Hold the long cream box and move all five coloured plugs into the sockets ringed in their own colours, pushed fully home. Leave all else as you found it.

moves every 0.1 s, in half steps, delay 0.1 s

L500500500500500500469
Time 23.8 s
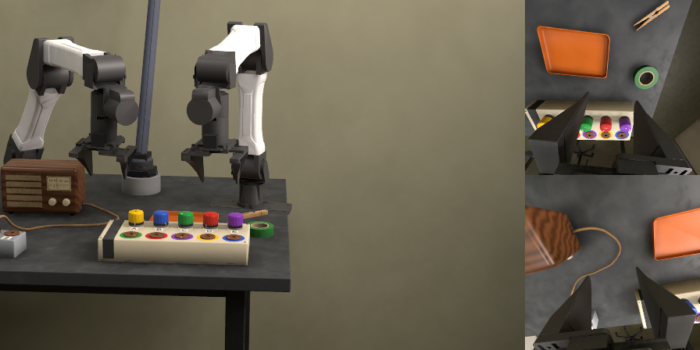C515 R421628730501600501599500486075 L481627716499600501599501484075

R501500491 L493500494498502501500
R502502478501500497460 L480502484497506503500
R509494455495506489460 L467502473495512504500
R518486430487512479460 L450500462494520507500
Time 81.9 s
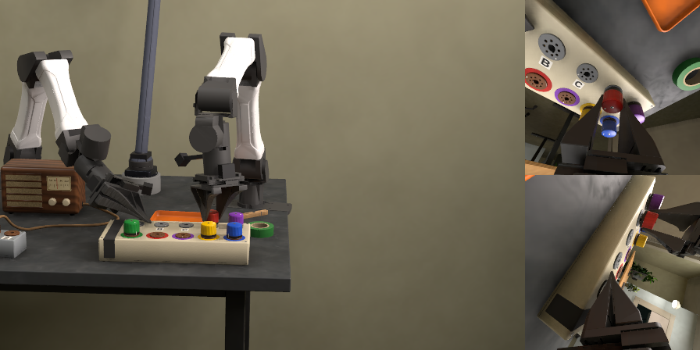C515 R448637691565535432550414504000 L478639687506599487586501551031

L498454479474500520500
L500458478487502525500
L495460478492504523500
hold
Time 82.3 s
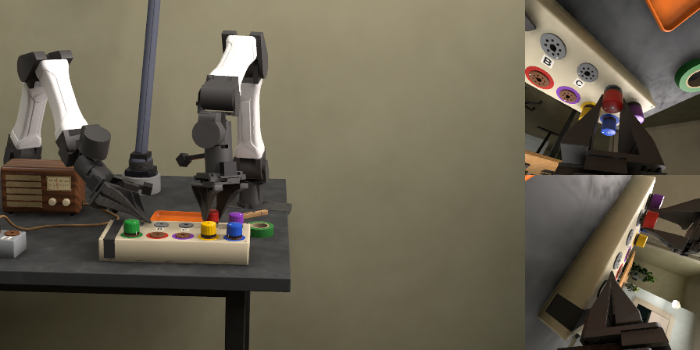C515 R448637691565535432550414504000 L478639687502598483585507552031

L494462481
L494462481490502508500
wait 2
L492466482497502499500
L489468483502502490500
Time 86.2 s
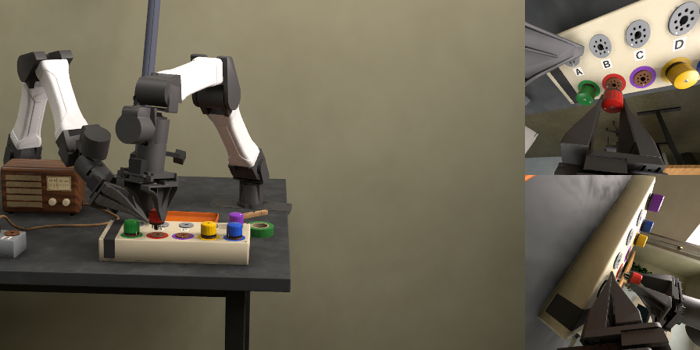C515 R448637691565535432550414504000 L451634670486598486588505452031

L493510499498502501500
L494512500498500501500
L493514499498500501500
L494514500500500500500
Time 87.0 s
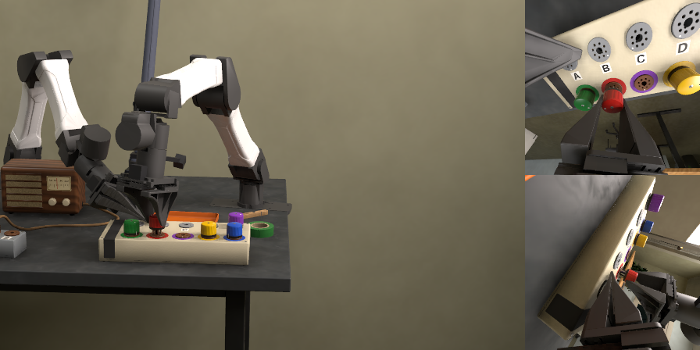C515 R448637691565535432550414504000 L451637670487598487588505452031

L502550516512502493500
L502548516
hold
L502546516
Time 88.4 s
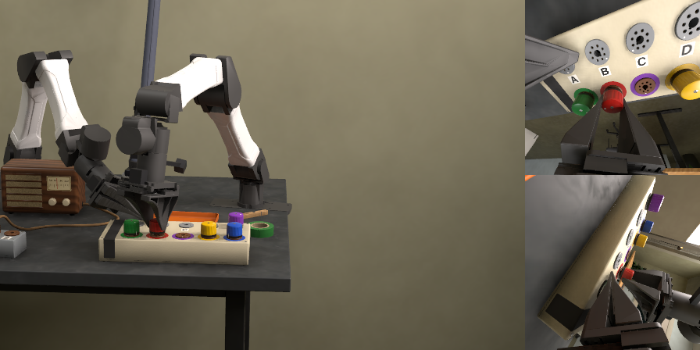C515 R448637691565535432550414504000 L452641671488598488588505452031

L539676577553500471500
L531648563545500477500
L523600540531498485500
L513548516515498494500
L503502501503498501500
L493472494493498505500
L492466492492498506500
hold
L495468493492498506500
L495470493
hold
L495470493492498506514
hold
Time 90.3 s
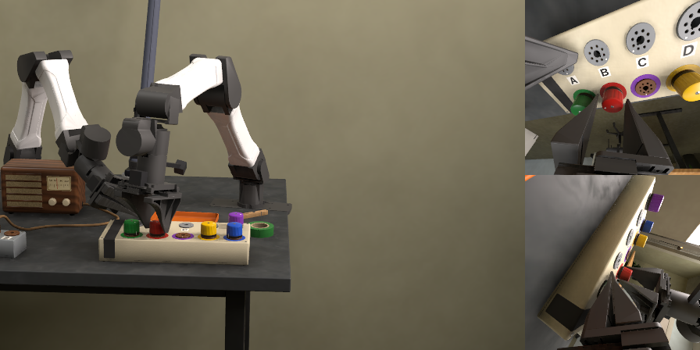C515 R448637691565535432550414504000 L452640670487598486588505452045

L510454504501494497500
L518446501497488499500
L532448504496482500500
L556460516496470500500
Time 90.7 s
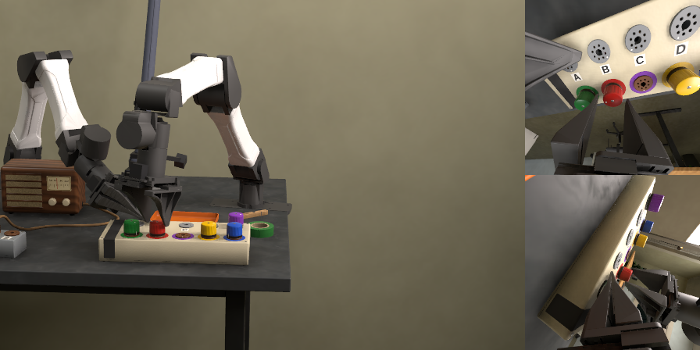C515 R448637691565535432550414504000 L452636670487598486588505452045

L581462523494460500500
L604466532494450500500
L613474533491446499500
L618484533491444499500
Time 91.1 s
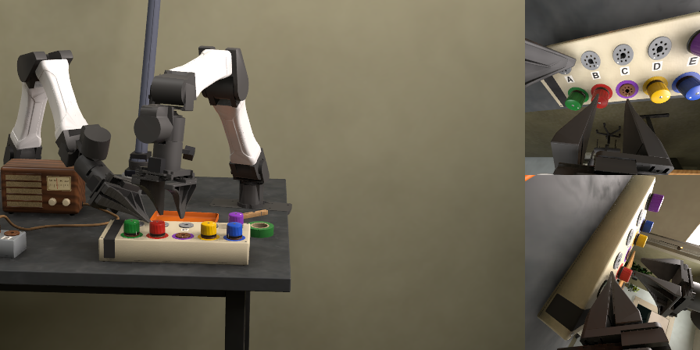C515 R448637691565535432550414504000 L461633674489599487594505465045

L618490538493444499500
L613494537495446498500
L606494536495450498500
L590496530495458498500
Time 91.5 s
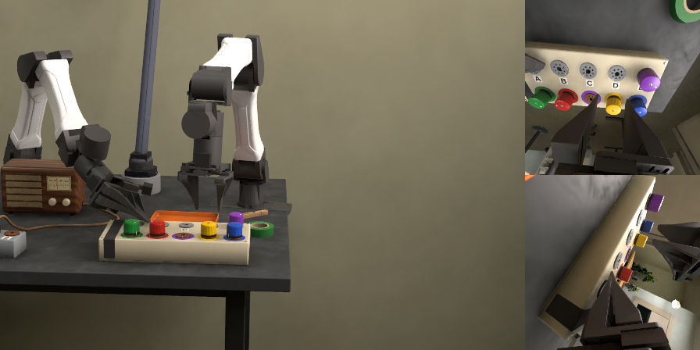C515 R448637691565535432550414504000 L479632682494599485599504490045

L568498524495466498500
L542498513
hold
hold
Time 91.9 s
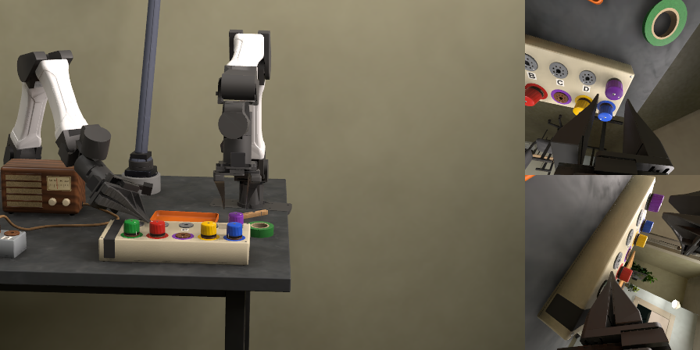C515 R448637691565535432550414504000 L491633687498599485600503508045

hold
hold
hold
L497502493494500500500
L492512490494502500500
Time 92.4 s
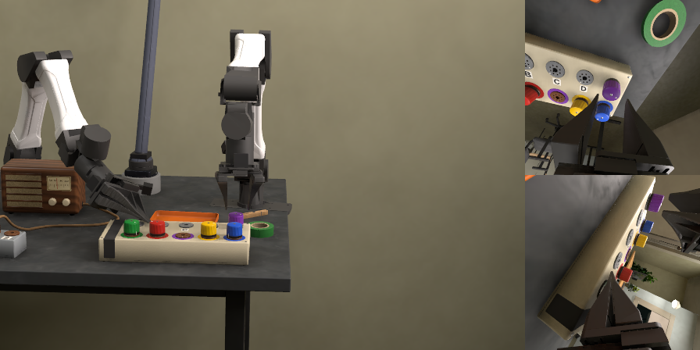C515 R448637691565535432550414504000 L492633687498599485599503510045

L489522489494504500500
L490528491
L491534493
L492536497
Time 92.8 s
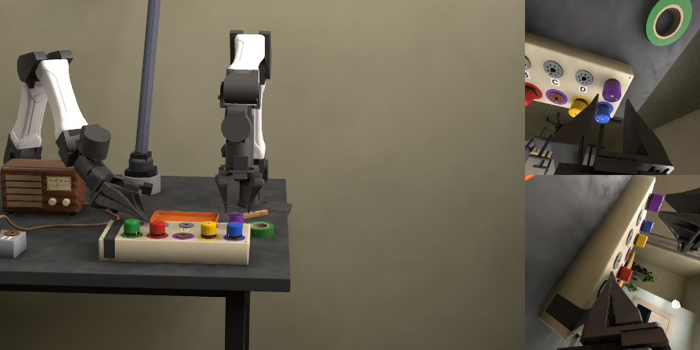C515 R448637691565535432550414504000 L491635686498599484600504509045

L494532500498502501500
L494528502
L496518500
hold
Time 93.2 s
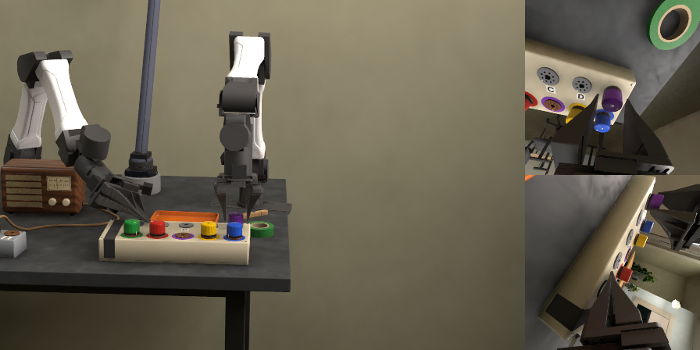C515 R448637691565535432550414504000 L491640687498599484600504508045

hold
hold
L496504500
L496504502500500500476
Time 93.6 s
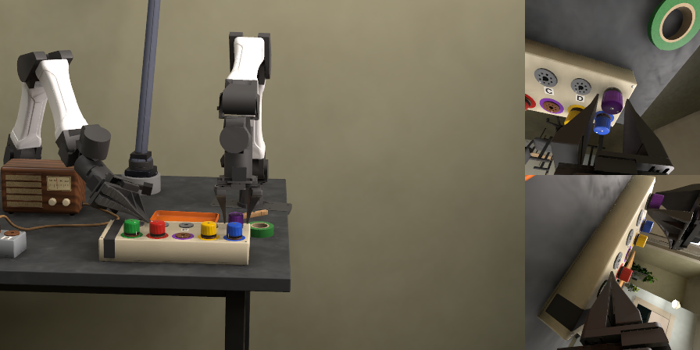C515 R448637691565535432550414504000 L491641686498599483600504508045

hold
hold
L496504502
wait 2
L498496496503500501500
L501488491
L501478487497500508500
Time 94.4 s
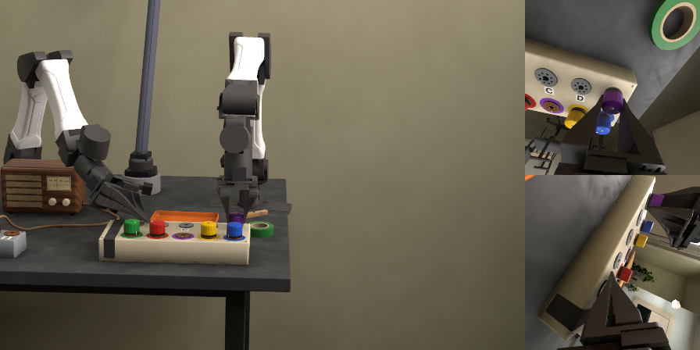C515 R448637691565535432550414504000 L491641686498599483600504508030

L502468484489502515500
L498462484479502511500
L496460484471500503500
L492462486475500491500
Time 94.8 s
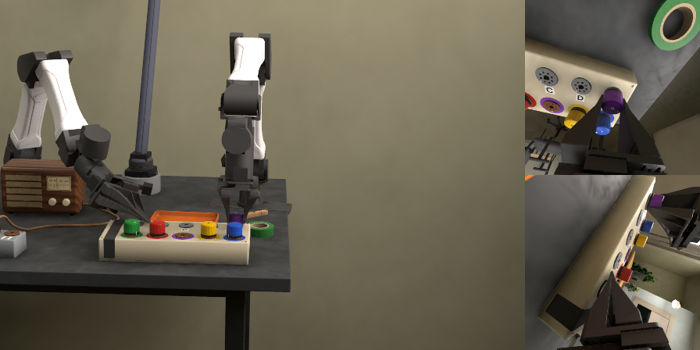C515 R448637691565535432550414504000 L491641686495599484599506509030

L492466486485498485500
L496470484500498489500
L498472486508498499500
L500472485505500511500
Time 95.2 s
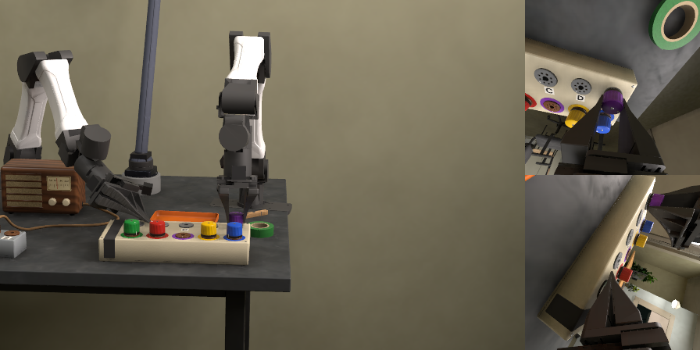C515 R448637691565535432550414504000 L490640686499598481600503508030

L503472486492502518500
L499468487476502516500
L497464488470500506500
L495466487473500492500
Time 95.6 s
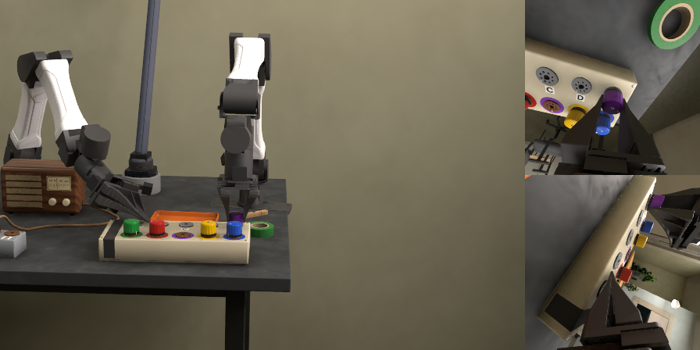C515 R448637691565535432550414504000 L491640686496599485599506509030

L492468486485498485500
L496472484500498489500
L498474486508498499500
L500474485505500511500
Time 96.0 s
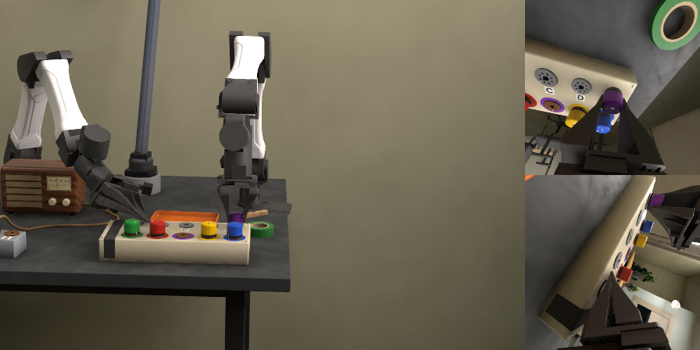C515 R448637691565535432550414504000 L491640687499598481600503508030

L503472486492502518500
L496468486476502514500
L495464487469500504500
L490464487473500492500
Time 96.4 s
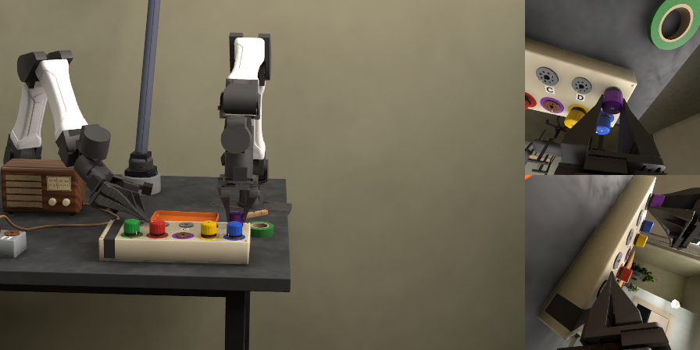C515 R448637691565535432550414504000 L491640686496599485599506509030

L490468487488498486500
L494472485501498491500
L496474486509498501500
L500472485504500514500
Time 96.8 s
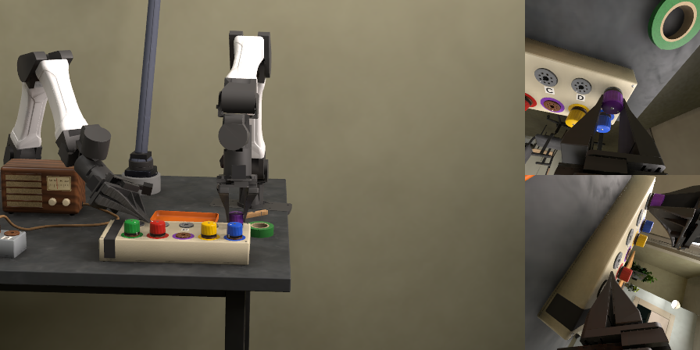C515 R448637691565535432550414504000 L491640687499598480600502509030

L501472487491502519500
L496468486476502516500
L492464486469500504500
L490462487474500494500
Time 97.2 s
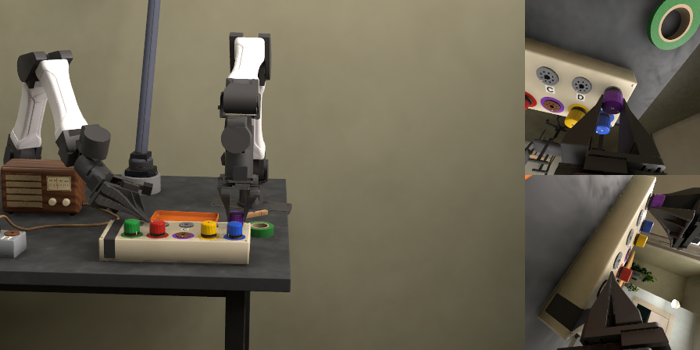C515 R448637691565535432550414504000 L491640686496599485599506509030

L488466486488498486500
L494470485500498489500
L496474486509498501500
L498474486504500514500
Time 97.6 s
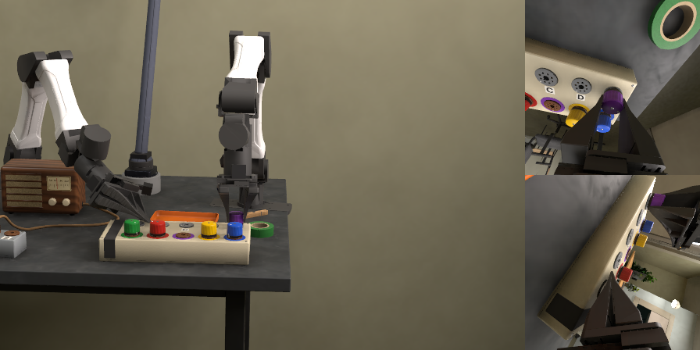C515 R448637691565535432550414504000 L491640686499598480600502508030

L501472487493502520500
L495468489478502516500
L491466489470500506500
L488466488474500494500
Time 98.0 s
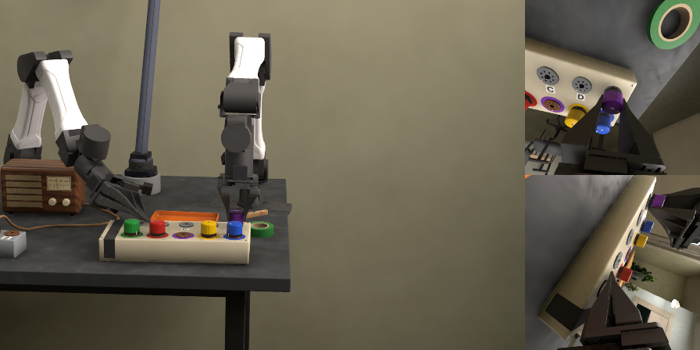C515 R448637691565534432550414504000 L491640686496599485599506509030

L488466486486498486500
L491470484500498489500
L496472484509500501500
L499472483504500514500
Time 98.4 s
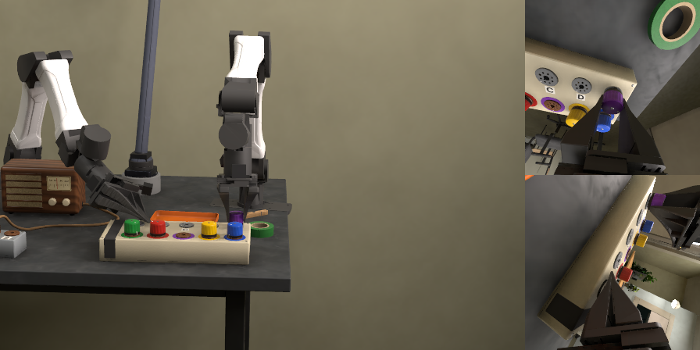C515 R448637691565535432550414504000 L491640687499598481600502509030

L500474485491502521500
L496470486476502516500
L493468488468500507500
L490466487474500494500
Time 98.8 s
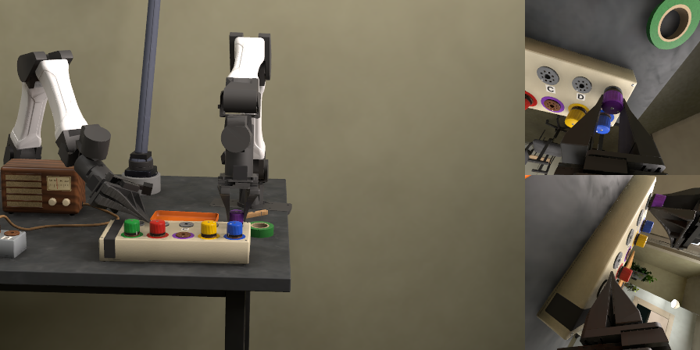C515 R448637691565535432550414504000 L491640686496599485599506509030

L488468486485498485500
L490468482491498484500
hold
hold
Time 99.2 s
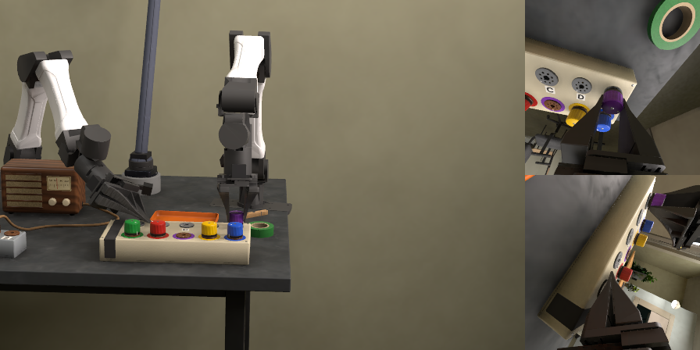C515 R448637691565535432550414504000 L491640687500598480600502509030

hold
hold
L495478483502498504500
L498482484509500511500
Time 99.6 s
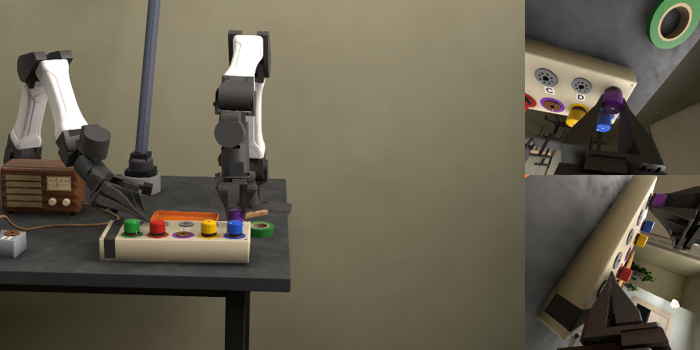C515 R448637691565534432550414504000 L491639687502598480600500509030

L499480483503502518500
L500476485490502524500
L496470484475502519500
L494466485468502507500
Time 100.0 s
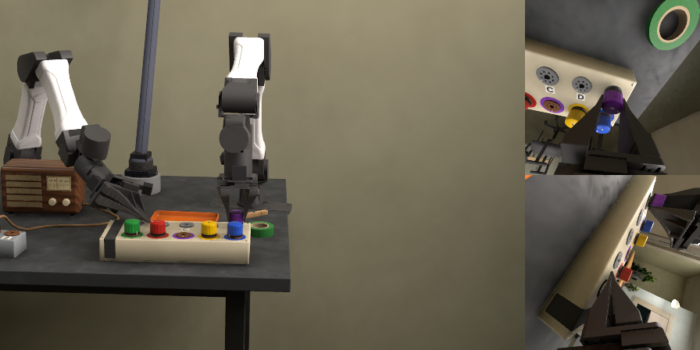C515 R448637691565535432550414504000 L491640686497599486599504510030

L489466485474500494500
L489468485486500486500
L493470483500498489500
L498472484508500499500
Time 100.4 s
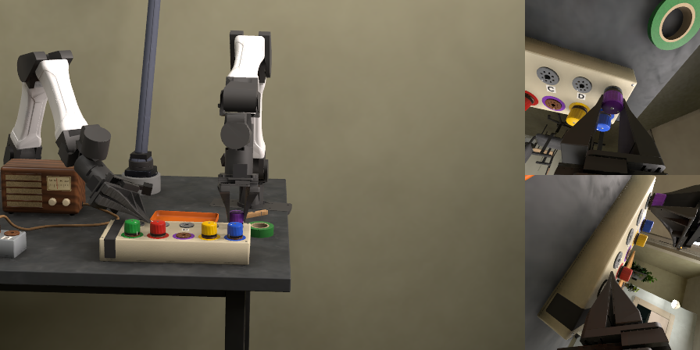C515 R448637691565535432550414504000 L491640687498598480600503509030

L499472483503500512500
L500470485491502519500
L496466486476502516500
L494464485468502507500
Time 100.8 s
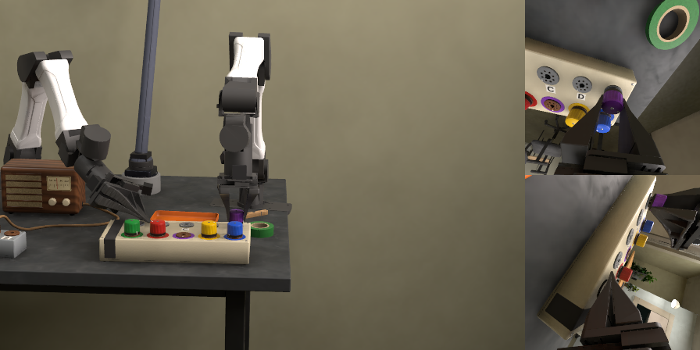C515 R448637691565534432550414504000 L491639686497599486599505509030

L490464487474500494500
L488466486486500486500
L491470484500498489500
L496472484508500499500
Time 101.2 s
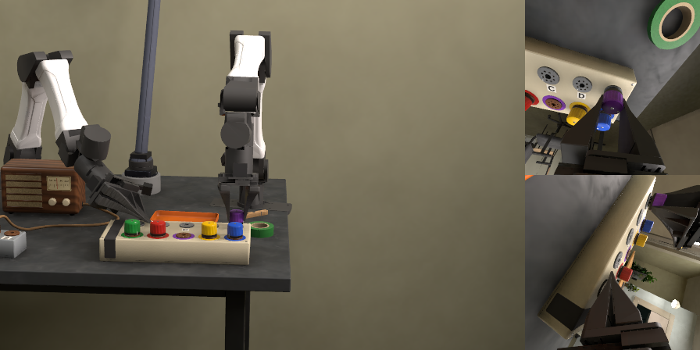C515 R448637691565535432550414504000 L491639687499598480600503508030

L498472486504500514500
L500470485491502521500
L495466487476502516500
L493462488468502507500
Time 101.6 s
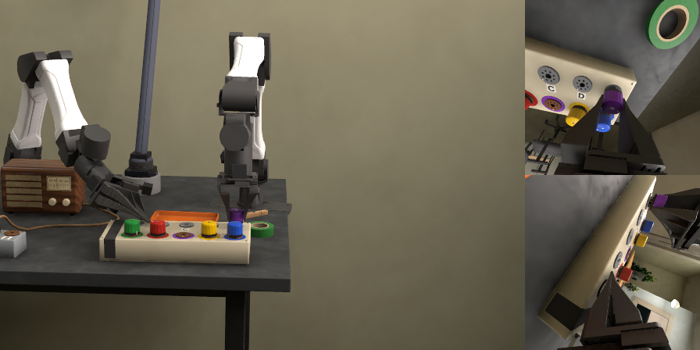C515 R448637691565534432550414504000 L491639686497599485599505509030

L491460489466500501500
L492460486
hold
hold
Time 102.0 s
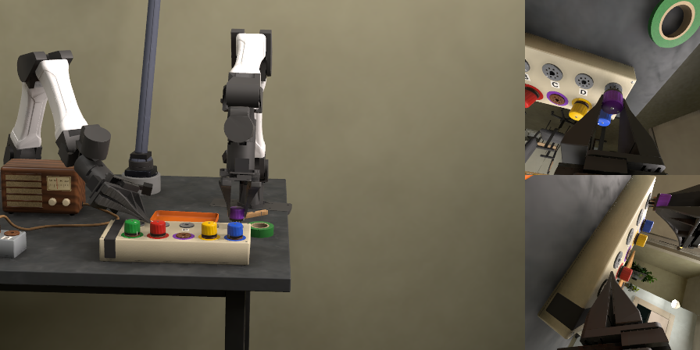C515 R448637691565535432550414504000 L491636686495597476599507508030

L494488492500498494500
L494492496509498490500
L494494496516498491500
L498500496521498498500
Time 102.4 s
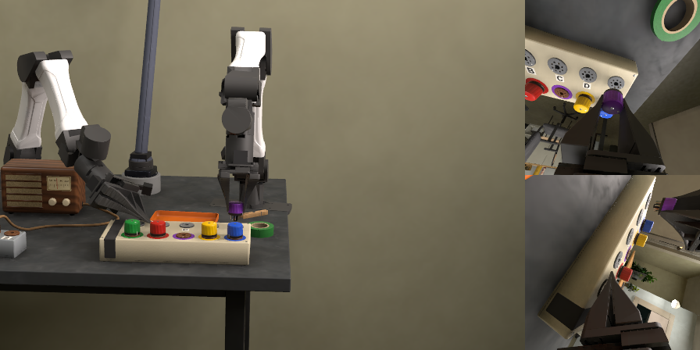C515 R448637691565535432550414504000 L490634685496596474600506508030

L503504503517500504500
L506504510508500510500
L505498511
L505496507499502509500
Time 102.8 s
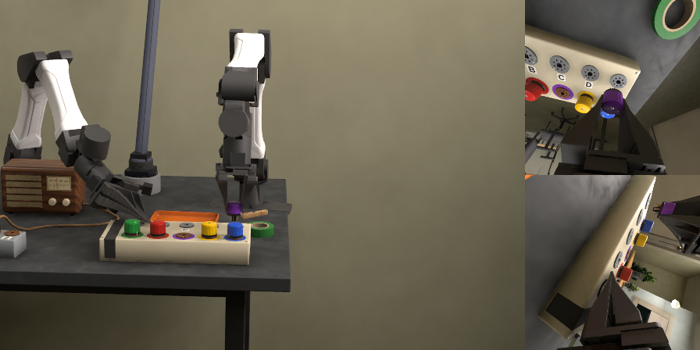C515 R448637691565535432550414504000 L490634684496598479599506509030

hold
hold
L496488506501504502500
L496478506502504499500
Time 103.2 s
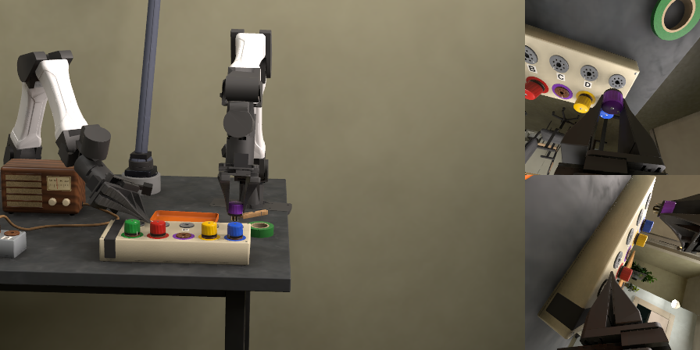C515 R448637691565535432550414504000 L491634684494598479599508509030

L493474505504506498500
L490470502504510500500
L485472495503522501500
L475480493503536501500
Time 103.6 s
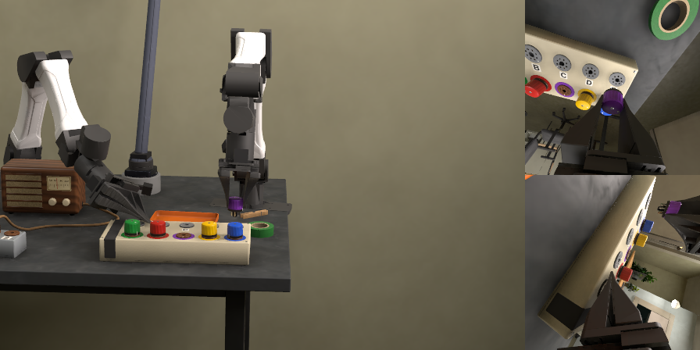C515 R448637691565535432550414504000 L490631684494598479599508507030

L461490490504554500500
L451500486504570500500
L445504482504580500500
L442504481504586500500
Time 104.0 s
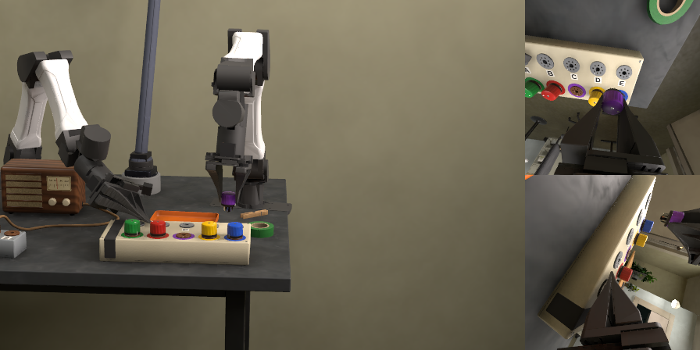C515 R448637691565535432550414504000 L486628682490598481599507486030

L441504479504588500500
L441504477504590500500
L441506479504590500500
L444506480504590500500
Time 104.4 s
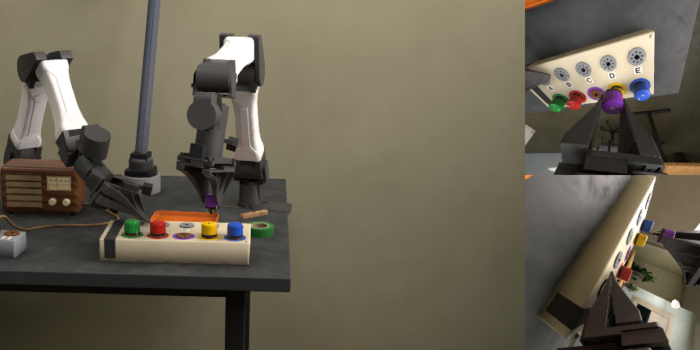C515 R448637691565535432550414504000 L477628677484598485586506450030

L443506478504586498500
L444506476502582499500
L450514473502572499500
L458522478500560500500
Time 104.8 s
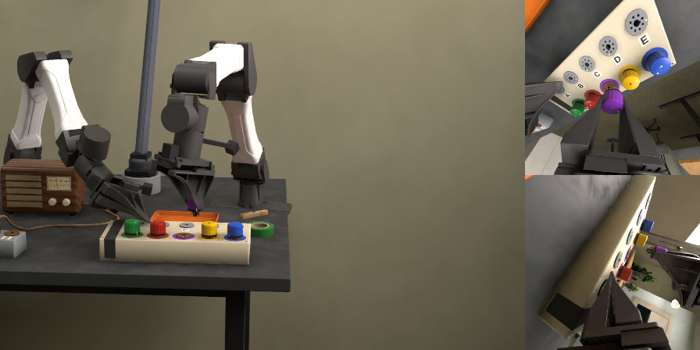C515 R448637691565535432550414504000 L469628672481598491562505422030

L470528486500544500500
L479528491498530501500
L485522495
L487520499
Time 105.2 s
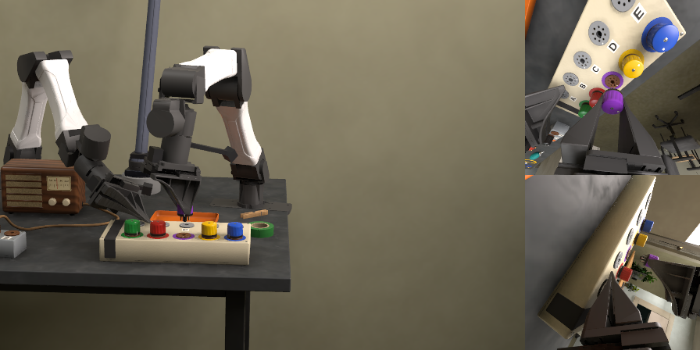C515 R448637691565535432550414504000 L465630670480598493545503411030

L490520502499508503500
L490514502
hold
hold
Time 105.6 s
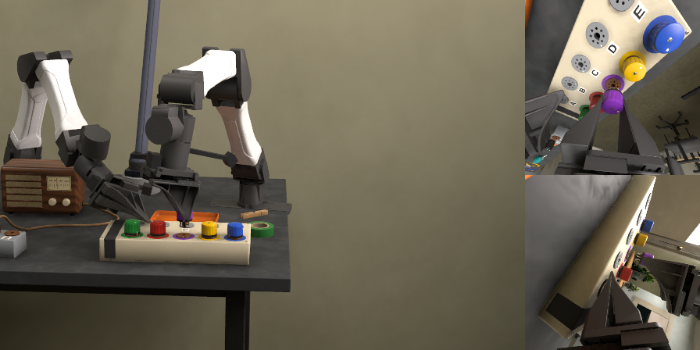C515 R448637691565535432550414504000 L465633671480598495543504410030

hold
hold
L491502499
L490508498498502501500
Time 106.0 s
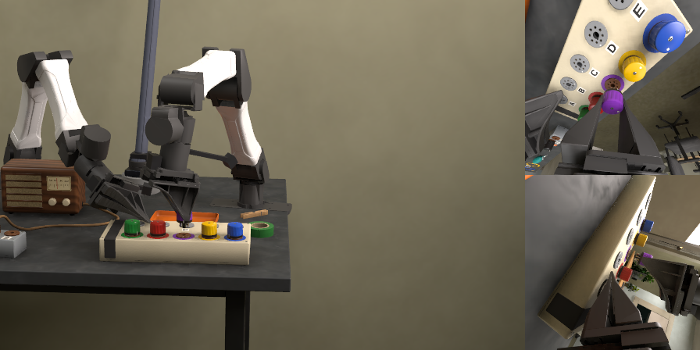C515 R448637691565535432550414504000 L465634670480598494543503410030

L490512498
L490516498
L491520499
L492524501
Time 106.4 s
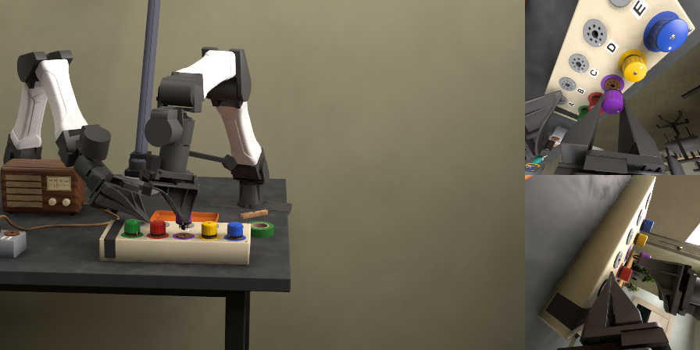C515 R448637691565535432550414504000 L464635670480598494543503410030

L493520503500502500500
L494514500
L494514500500502500500
L493520505504502498500
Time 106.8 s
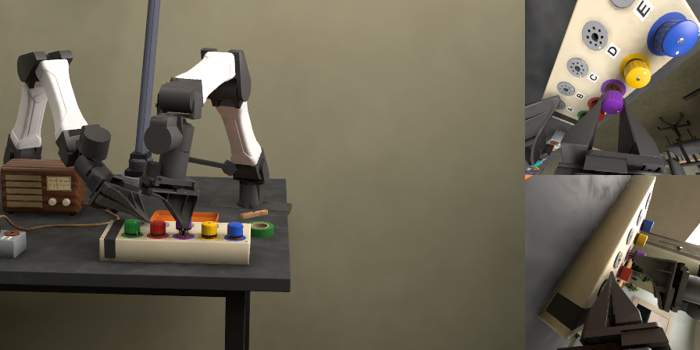C515 R448637691565535432550414504000 L464638671480598495543504410030

L496534510508502499500
L496548517514502496500
L497550519
hold
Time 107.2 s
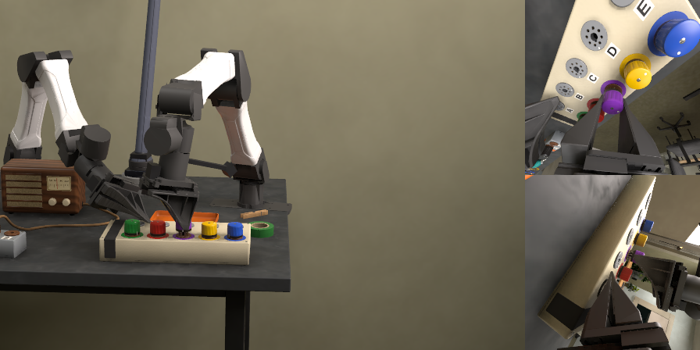C515 R448637691565535432550414504000 L464638671480598495543504410030

L497548519
hold
L499550518
L503574523519500494500
L509602531527500491500
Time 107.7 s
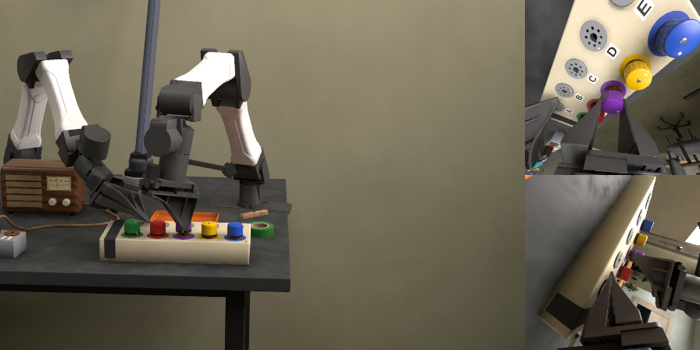C515 R448637691565535432550414504000 L464639671480598495543504410030

L511624543535500490500
L517644556542500487500
L520662568550500486500
L523678577556500483500
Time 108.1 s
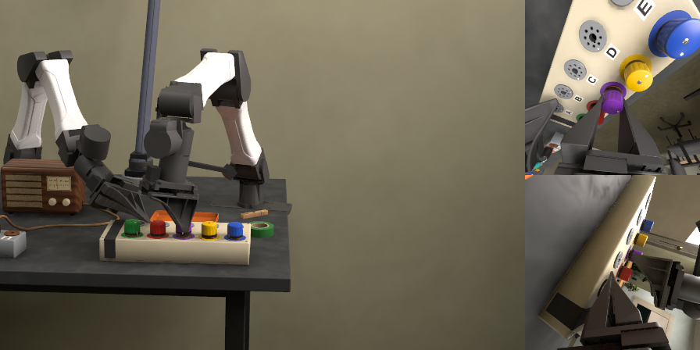C515 R448637691565535432550414504000 L464640671481598496542504410030

L526686582558500482500
L526688584558500482500
L523662575550500486500
L520642563545500488500
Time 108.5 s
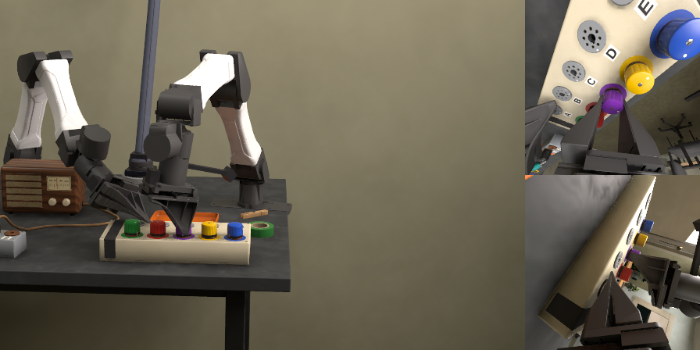C515 R448637691565535432550414504000 L465643671481598498543506410030

L511602543531500491500
L505556522516500496500
L502512504502500499500
L499482492493498503500
L501478493491498504500
L500478494
hold
hold
L500482494493500503514
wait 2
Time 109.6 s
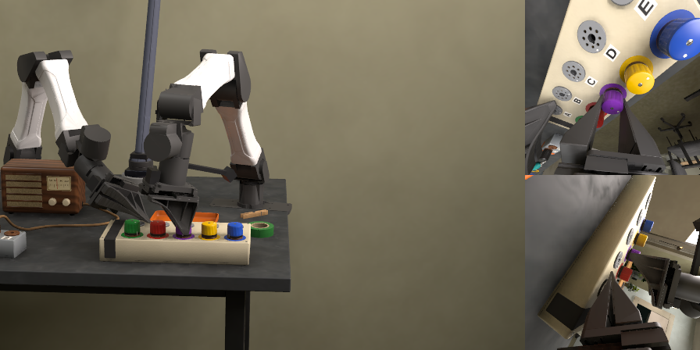C515 R448637691565535432550414504000 L465641670480598495543504410042

hold
R460636545534500536500 L500484500496500502500
R474602532526500526500 L504486509504500498500
R488560518515500515500 L506480515507500497500
R500520506507500506500 L505466517510500498500
R506488500500500500500 L503446512504500498500
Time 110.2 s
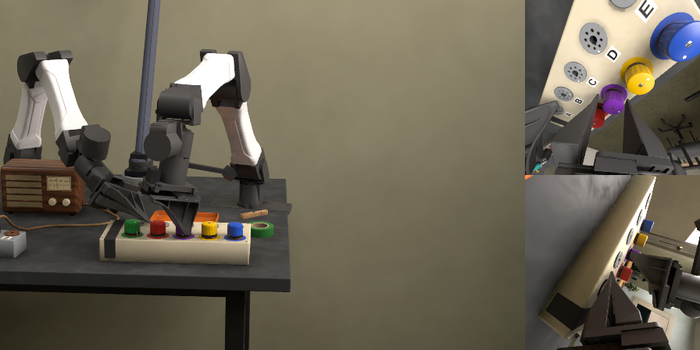C515 R448637691565534432550414505000 L465640671481598496543505410044

R507466497499500498500 L500432506498500501500
R506450498 L505434511494500502500
R498438501503500501500 L511446521494498502500
R487428510503500501500 L517452536494498502531
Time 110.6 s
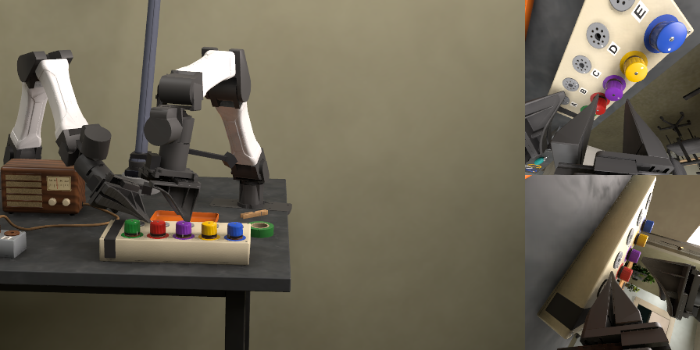C515 R448636691565535432551414504000 L465633671481598495543504410044

R477420523503500501500 L522454554
R468414533500498500540 L528458566
R462416540499498498540 L528464568
R455432547500498500540 L528468566
